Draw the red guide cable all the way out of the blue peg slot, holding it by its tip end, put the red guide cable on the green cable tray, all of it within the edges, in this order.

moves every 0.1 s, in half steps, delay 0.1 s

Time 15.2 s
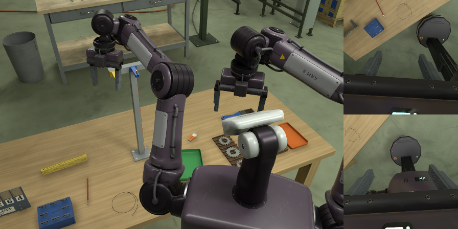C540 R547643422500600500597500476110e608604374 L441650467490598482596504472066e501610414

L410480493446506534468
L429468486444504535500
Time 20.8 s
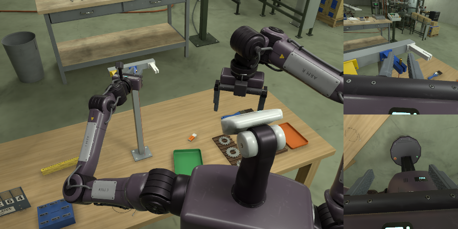C540 R547643422500600500597500476110e608604373 L462670527525511596597500475026e427703399

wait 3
L502498496
L502498496
hold
hold
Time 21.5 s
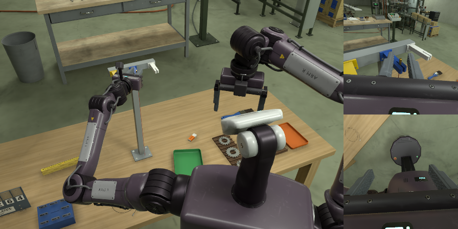C540 R547643422500600500597500475110e608604373 L462670527525511596597500475026e427703399

L502498496500500500474
hold
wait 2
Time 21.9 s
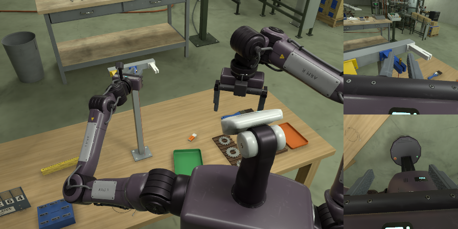C540 R547643422500600500597500475110e608604373 L463670527525511596597500475018e427703399

hold
hold
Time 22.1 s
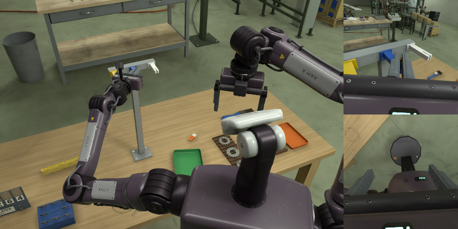C540 R547643422500600500597500475110e608604373 L463670527525511596597500475004e427703399

L503496494
L505494488503498501500
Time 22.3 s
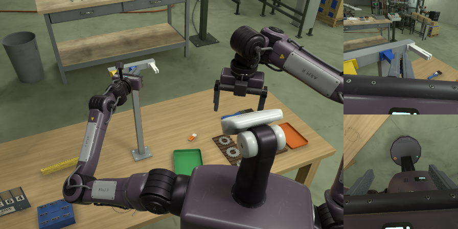C540 R547643422500600500597500475110e608604373 L463670527525511596597500475003e427703399

L508494479
L512496470500500500500
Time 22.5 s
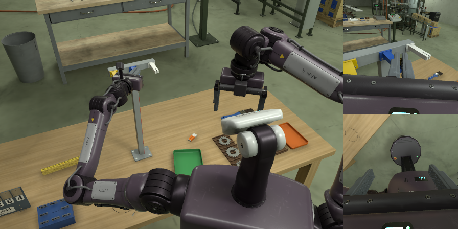C540 R547643422500600500597500475110e608604373 L463670526524510597597500476003e427704399

L522496459500502500500
L533498450500506500500
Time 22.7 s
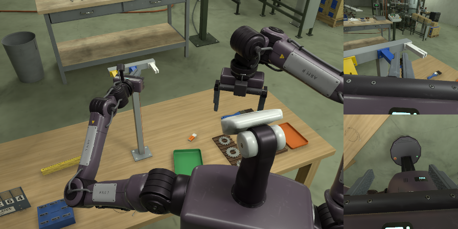C540 R547643422500600500597500475110e608604373 L464669522524510596597500476003e428706398

L546500447500508500500
L557504450500508500500
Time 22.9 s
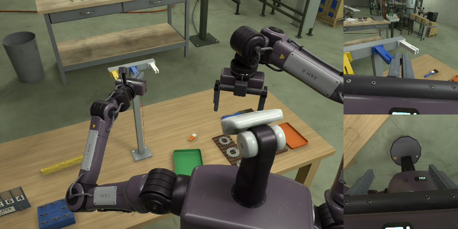C540 R547643422500600500597500475110e608604373 L468669517527510596596500473003e429709396

L570506454500510500500
L582506458500512500500e501506495
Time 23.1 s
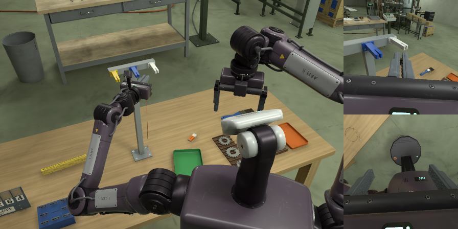C540 R547643422500600500597500475110e608604373 L475670512530510595595500470003e430712395

L590508463500512500500e498498501
L595510467500514500500e498496508
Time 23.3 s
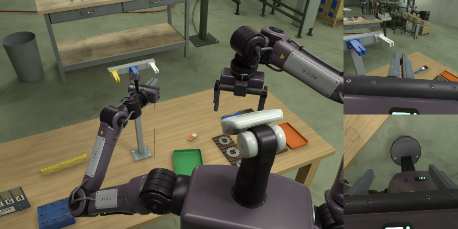C540 R547643422500600500597500475110e608604373 L484671508534510594594500466003e430713394

L594510475500514500500
L593510484500514500500
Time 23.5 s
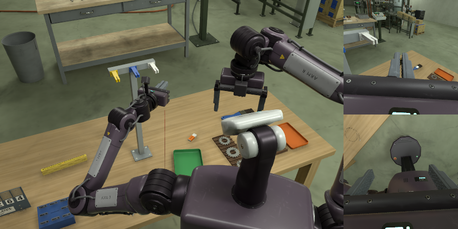C540 R547643422500600500597500475110e608604374 L495673505539510592592500461003e430712395

L586512496500512500500
L576512506500512500500
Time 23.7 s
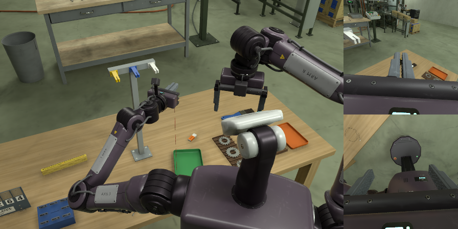C540 R547643422500600500597500475110e608604374 L505674504543510590590500457003e430710398

L563508512500512500500
L552506513500512500500
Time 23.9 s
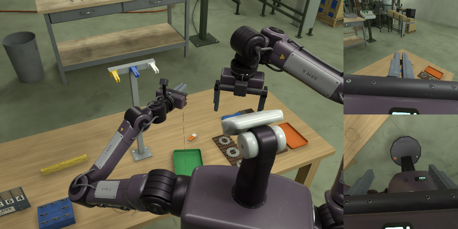C540 R547643422500600500597500475110e608604374 L512675505547511588588500453003e430708401

L541504511503512501500
L527502507503510501500
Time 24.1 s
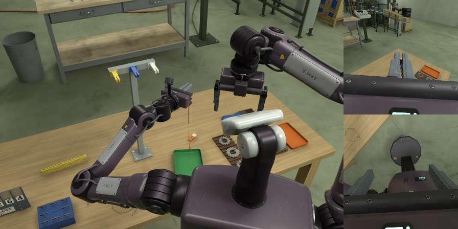C540 R547643422500600500597500475110e608604374 L518676507550511586586500449003e431707405

L517502501500506500500
L509500499
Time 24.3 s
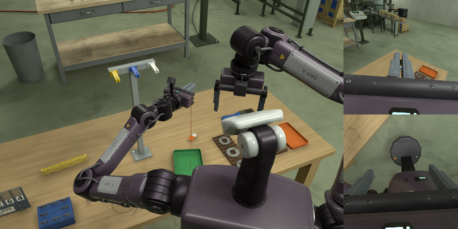C540 R547643422500600500597500475110e608604373 L520677508553510584584500446003e432707407

L503498498500502500500
hold
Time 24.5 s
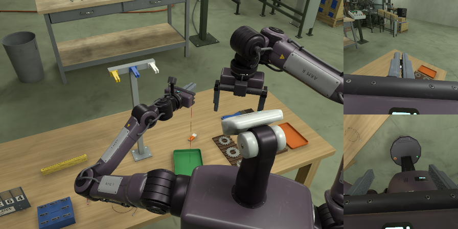C540 R547643422500600500597500475110e608604373 L521677508554510584584500446003e433708408

hold
hold
